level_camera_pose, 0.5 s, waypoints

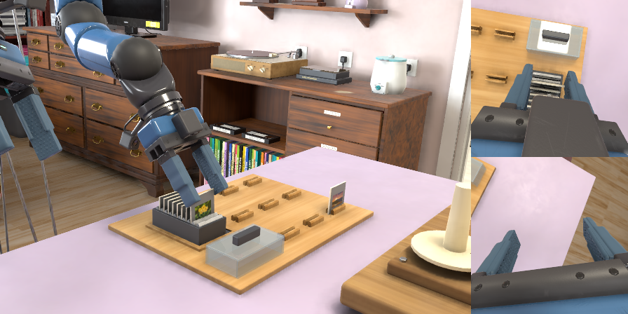R -222 170 561, 48 81 -34, -15 -30 -94, 94. L -34 288 753, 50 79 -36, -65 7 -76, 49. Camera 378, 1 30 95, 100 -4 0
R445543390548581466485470406094 L491572438550579464435507424049

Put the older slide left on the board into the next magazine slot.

R444543390 L492577439547579460435500424064
